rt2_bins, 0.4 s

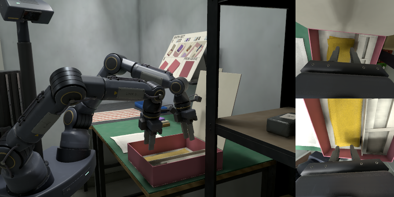R 470 62 900, -15 18 -97, 64 -73 -24, 34. L 611 185 901, 18 2 -98, 66 -75 11, 34. Base. Camera 755 -854 1262, -29 94 -18, 96 29 -3

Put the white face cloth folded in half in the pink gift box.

0 83 176 143 118 119 125 143 85 176 143 127 138 124 142 128 128 128
